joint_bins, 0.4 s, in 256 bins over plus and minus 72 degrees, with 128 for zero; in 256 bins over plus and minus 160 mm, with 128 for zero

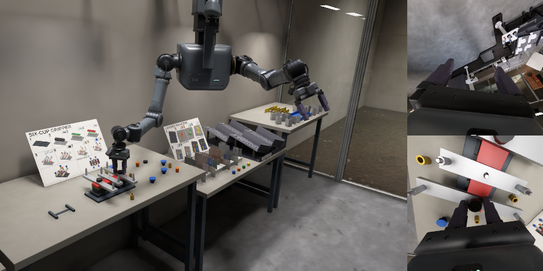R joints 9 10 24 83 50 -97 127, 394 -518 943, 0 0 -100, -37 -93 0, 38. L joints 78 8 -22 37 -18 -87 20, 807 307 1357, 43 36 -83, -9 93 36, 94. Torso joints 631. Base. Camera 1965 -464 1658, -92 23 -31, 22 97 5

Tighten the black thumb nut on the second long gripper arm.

125 124 137 134 92 129 72 104 128 128 128 128 128 128 128 255 128 128 128 128
